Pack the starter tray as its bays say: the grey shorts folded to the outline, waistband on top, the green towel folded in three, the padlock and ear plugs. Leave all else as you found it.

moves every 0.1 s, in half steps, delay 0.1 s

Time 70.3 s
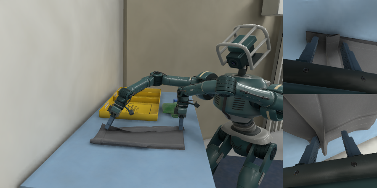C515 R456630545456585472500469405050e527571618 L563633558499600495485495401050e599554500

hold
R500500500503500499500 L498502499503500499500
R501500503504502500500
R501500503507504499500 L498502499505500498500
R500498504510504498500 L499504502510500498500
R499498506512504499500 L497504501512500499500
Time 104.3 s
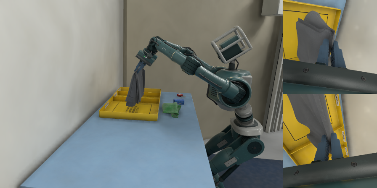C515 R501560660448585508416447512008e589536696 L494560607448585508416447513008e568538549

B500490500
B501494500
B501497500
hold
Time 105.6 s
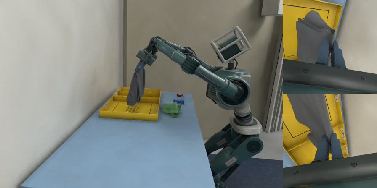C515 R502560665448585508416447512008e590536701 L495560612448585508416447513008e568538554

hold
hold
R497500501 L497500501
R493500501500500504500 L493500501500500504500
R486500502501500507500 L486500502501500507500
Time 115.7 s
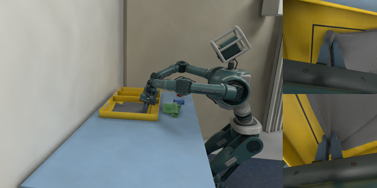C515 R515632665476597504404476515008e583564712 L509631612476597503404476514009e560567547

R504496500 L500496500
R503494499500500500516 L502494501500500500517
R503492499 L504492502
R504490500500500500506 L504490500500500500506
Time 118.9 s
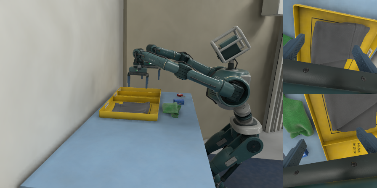C515 R519581656499600500400499509110e582545693 L497585606498600500401498515106e563551574

R535506497500474500500e513492533 L530508497504500500500
R539508497500472500500 L533510496504500500500
R542510496500470500500 L537510496504500500500
R544510497501468498500 L538510494504500497500
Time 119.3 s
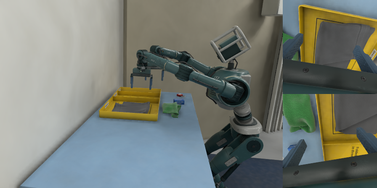C515 R526583655499600500400499491110e585544700 L504587605498600503401498515110e562550560

R544510497501468498500 L538510494504500497500
R543510498500470500500 L537510496
R541510497500470500500 L537510496503500499500
R542510496500468500500 L536510495505500498500e511498459
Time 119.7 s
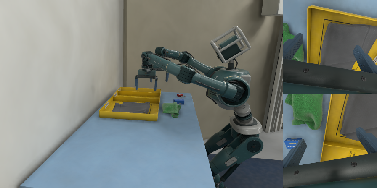C515 R535585654499600500405499468110e587544707 L512589604499600505401499515110e563551550

R542510496501468498500 L537512493e509500462
R544508497501470498500 L538510494503500499500e510500465
R543510498500470500500 L537510496503500499500e509506467
R544510497500468500500 L536510495503500499500
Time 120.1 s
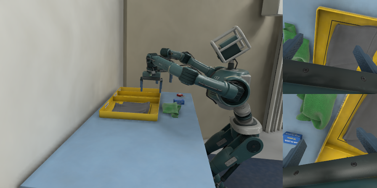C515 R544587654500600500415500447110e589545712 L520591603500600507401499515110e565551542

R542510496501468498500 L536510495504500497500
R542510496501470498500 L537510496504500497500
R543510498500470500500e511500519 L538510494504500500500
R543510498500468500500 L538510494504500500500
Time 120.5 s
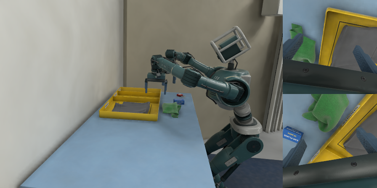C515 R553589653500600500429500429110e591547716 L528593602501600510401499514110e567553536

R542510496500468500500 L538510494
R542510496501470498500 L536512495504500497500
R541510497501470498500 L536512495
R544510497500468500500 L538510494503500499500
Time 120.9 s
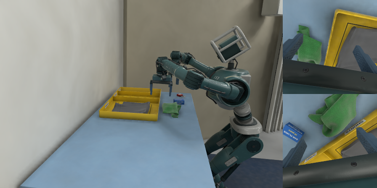C515 R562591652500600500447500415110e593547719 L536596601501599512401499514110e569554529

R544510497500468500500 L537510496503502499500
R541510497500470500500 L536510495504500500500e513502477
R537508498501474498500 L533510496503500499500e512502479
R532508498501476498500 L529508496503500499500e510502483
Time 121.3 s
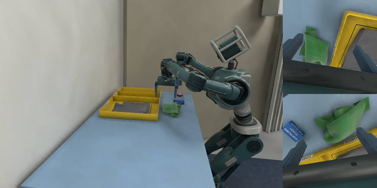C515 R571593651499600500468500405110e594549722 L544598600501599515401499515110e571555524

R526506497500480500500 L523506498e508500488
R521504499500486500500 L517504497503500499500
R513502500500490500500 L512502499
R507502499 L507502499
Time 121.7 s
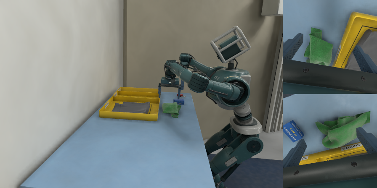C515 R577594651500600500483500402110e595550723 L549599599502599517401499514110e573556521

R503502499500498500500
hold
hold
R495502496500500500496 L501502498
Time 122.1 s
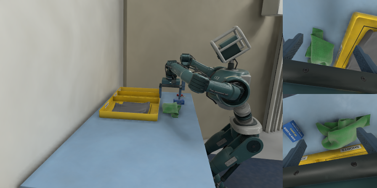C515 R578595651500600500485500401110e595550723 L550599599502599517401500515110e573556521

R486504491500502500484 L500504496501500498490
R473508483500504500500e487496481 L500506491503500499500
R463510476500506500480 L501506489505500498482
R458514471500506500500 L502508487507500499500
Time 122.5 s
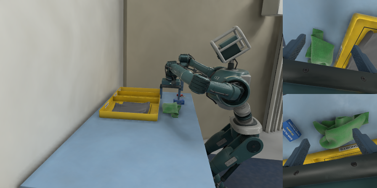C515 R575596649500600500484500401094e593550721 L550600598503598518401500514100e574557520

R455520469498506499479 L502510487507500499491
R455524469498506499500 L502510487507500499500
R456526472500508500480 L500510487507500499491
R459528474500508500500 L501510485505500498500
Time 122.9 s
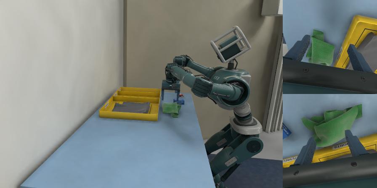C515 R565600642501600500479500402060e588552714 L551602596503597524401500514078e576559515

R461530475500508500492 L501510485505500498490
R463534476500506500500 L502510486507500499500
R465536476499506502496 L502510486507500499490
R466540477499506502500 L501510485505500498500
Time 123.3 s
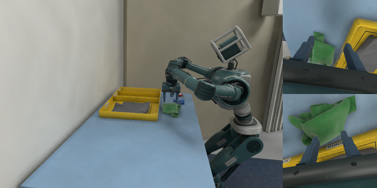C515 R557607637501600500474501404044e583555707 L551604592504596528401500514059e579562511

R467544480500506500500 L502510487505502498492
R471544482500506500500 L502510487507500499500
R476542484499504502497 L501508489
R485530490499504502500 L500506491503500499500
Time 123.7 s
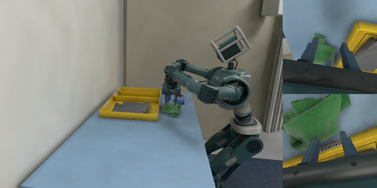C515 R550616633501600500469501405040e580559702 L551606590505594533401501515047e582565507

R492520494 L500504496
R495508497 L499502497502500501500
L501500498502500501497
hold
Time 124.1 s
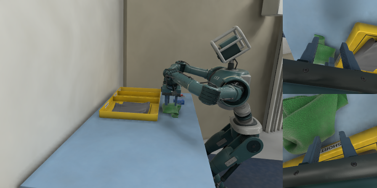C515 R548620632500600500468500405040e578562700 L551607589505594534401500515047e584566506

L500500500
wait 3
R500502500500502500500
R503504499500504500500e501494498
R504508497500508500500
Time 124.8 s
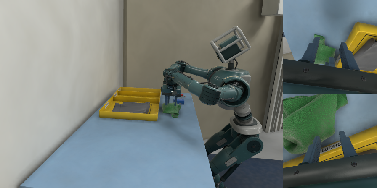C515 R548620632500600500467500405040e578562700 L551607589505594534401500515044e584566506

R504510497500512500503
R505516498500512500500
R505520498500512500500
R504522497500514500500
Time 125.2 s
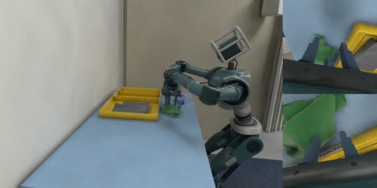C515 R550623631500600500460500408043e578562700 L551607589505594534401500515044e584566506

R501524498500514500500
R501526498500510500500
R500530500
R500534500500502500500
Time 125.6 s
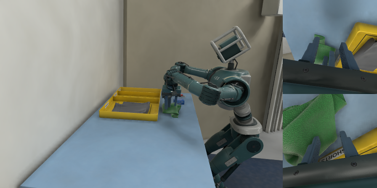C515 R550628631500600500453500412043e578564700 L551607589505594534401500515044e584566506

R500536500
R500530500
R500522500
hold
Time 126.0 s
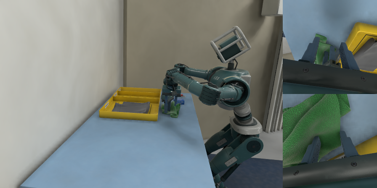C515 R550634631500600500452500412043e577568699 L551607589505594534401500515044e584566506

hold
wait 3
R500502500
R500504500
hold
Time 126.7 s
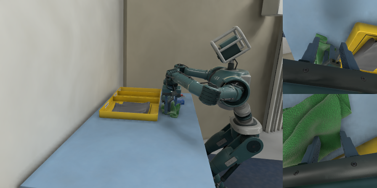C515 R550635631500600500452500412043e577568699 L551607589505594534401500515044e584566506

R500504500
hold
R500504500500500500497
R500504500500500500495
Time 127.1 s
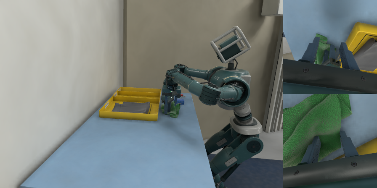C515 R550636631500600500452500412043e577569699 L551607589505594534401500515044e584566506

hold
hold
R500504500
R500504500498500499497
hold
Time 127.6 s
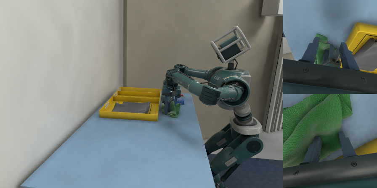C515 R550636631500600501452501412036e577569699 L551607589505594534401500515044e584566506

hold
R499504497499500502497
R500504500499500502495
R500504500
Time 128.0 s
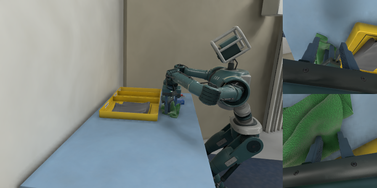C515 R550636631500600500452500412031e577569699 L551607589505594534401500515044e584566506

hold
hold
R500504500498500499496
hold
hold
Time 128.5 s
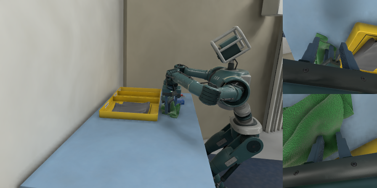C515 R550636631500600500452500412027e577569700 L551607589505594534401500515044e584566506

R498506499500500500497
R498506499500500500496
R500504500500500500496
hold
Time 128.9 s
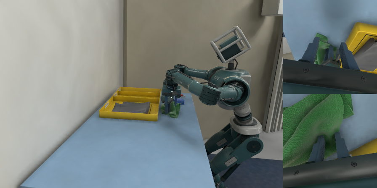C515 R550636631500600500452501412023e577569699 L551607589505594534401500515044e584566506

R501504498498500499494
hold
hold
R498504499499500502496
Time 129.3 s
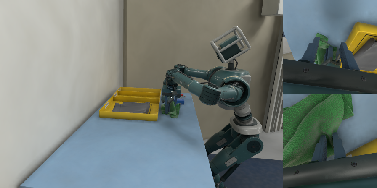C515 R550636631501600500452501412014e577569699 L551607589505594534401500515044e584566506

hold
R500506500
hold
R500504500498500499497
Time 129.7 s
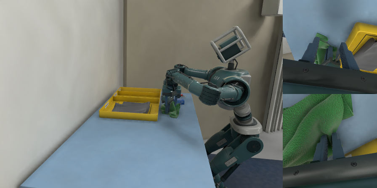C515 R550636631500600500452500412011e577569699 L551607589505594534401500515044e584566506

hold
hold
R498504499500500500500
R498504499500500500497
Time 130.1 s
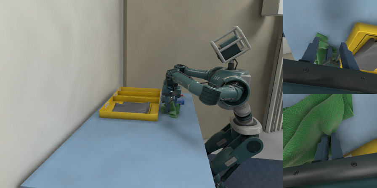C515 R550636631500600500452500412008e577569700 L551607589505594534401500515044e584566506

hold
R500506500
hold
R500504500
R500504500500500500490
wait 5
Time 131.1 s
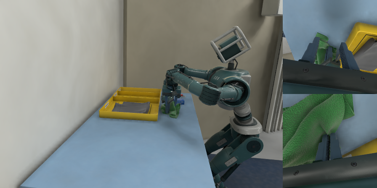C515 R550636631500600500452500412004e577569699 L551607589505594534401500515044e584566506

R499498502500502500500
R497490501498504499500
R496478503498508499500
R496464505500512500500
R497456505500516500500
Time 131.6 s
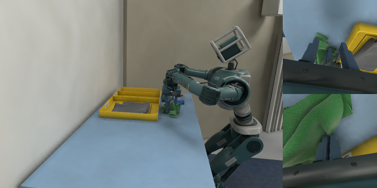C515 R550634631500600500450500414004e577568700 L551607589505594534401500515044e584566506

R496456505500516500500
R495460506500516500500
R492464507500518500500
R494466508500518500500
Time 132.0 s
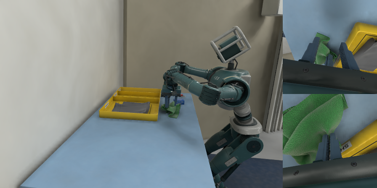C515 R549625632500600500440500420004e578563701 L551607589505594534401500515044e584566506

R494468508500516500500
R492468507500516500500
R492472507501518498500
R491474509500518500500
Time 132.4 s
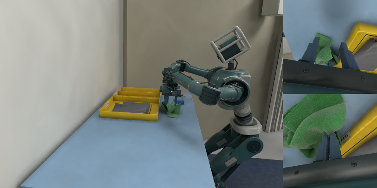C515 R547618634500600500431500428004e579560702 L551607589505594534401500515044e584566506

R491476509500516500500
R491480509500516500500
R492486507500514500500
R493490505500510500500
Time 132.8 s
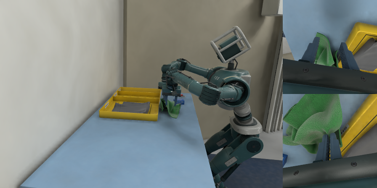C515 R545613636500600500423500437004e580558702 L551607589505594534401500515044e584566506

R496494505500506500500
hold
hold
hold
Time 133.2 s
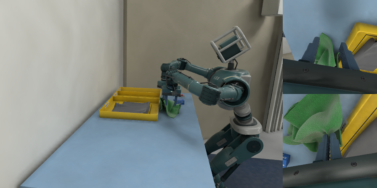C515 R544611637500600500420500440004e580557702 L551607589505594534401500515044e584566506

hold
hold
L500500500500498500500
L502500501500496500500
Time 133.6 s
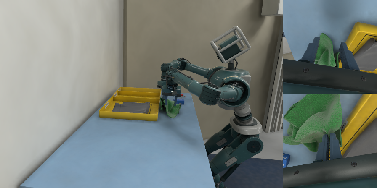C515 R544611637500600500420500440004e580557702 L551607589505594534401500515044e584566506

L504500502500492500500
L505500503502490501500
L507500503502486501500
R498502499 L507500503502480501500
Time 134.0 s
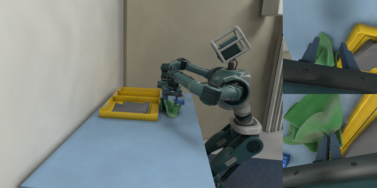C515 R544611637500600500420500440004e580557702 L552607589503594535400500509044e584566505

L508502506502476501500
R500502500 L508502506504472502500
R500502500 L509502509504470502500e511492492
R500502500500502500500 L511504510504470502500
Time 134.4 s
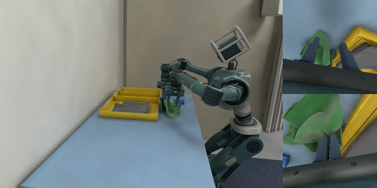C515 R544612636500600500420500440004e580557702 L554607590495593536401499490044e586566504

R500502500 L510504511504470502500
R500504500 L508506511504470502500
L507506512504468502500
R500502500 L507508512504468502500
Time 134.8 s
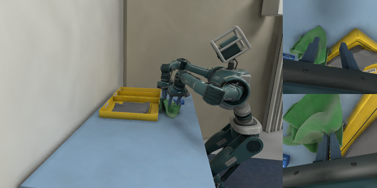C515 R544612636500600500419500441004e580557702 L556608593486592536405498468044e587565503

R500502500 L507508512504470502500
L507508512504470502497
R500502500 L507508514503470504500
R500502500 L507508514503468504500
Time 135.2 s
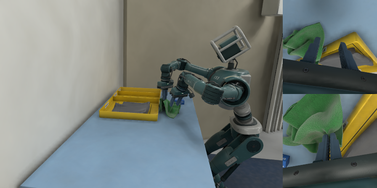C515 R544613636500600500419500441004e580557702 L557610595477591534415498447041e586565504

R500502500 L507510514504468502500e485486517
R500502500 L508512515504468502500
R500502500 L506512516504470502500
R500502500 L506512516504470502500
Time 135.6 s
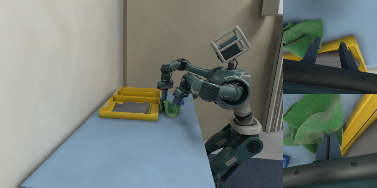C515 R544613637500600500419500441004e580558702 L559613598468590529429498429041e583562508

L506512516504468502500
R500502500 L507512517504468502500
R500504500 L507514517506470501500
L508514515504470500500
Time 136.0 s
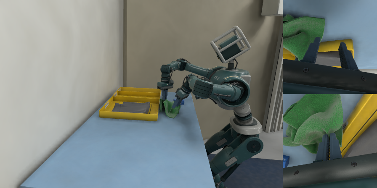C515 R544614636500600500419500441004e580558702 L560615602461589523447498415041e577561514

R500502500 L507516517504468502500
L504518520503468504500
R500502500 L500522522501468503500e463494558
R500504500 L495524524501470503500e466496566
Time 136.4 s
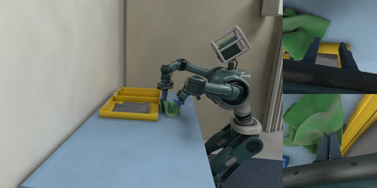C515 R544614637500600500419500441004e580558702 L561619605455588515468500405041e570561523

L492528525501470503500
L492530527502472501500
R500502500 L491528524502474501500
L492524521501478503500
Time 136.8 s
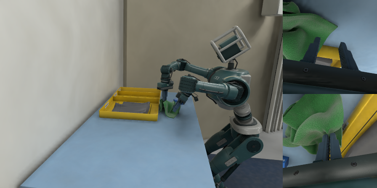C515 R544615636500600500419500441004e580558703 L559625611452587505489500401041e563561537

L494520517501482503500
L494516513500488500500
L496510509500492500500
L497506505500494500500
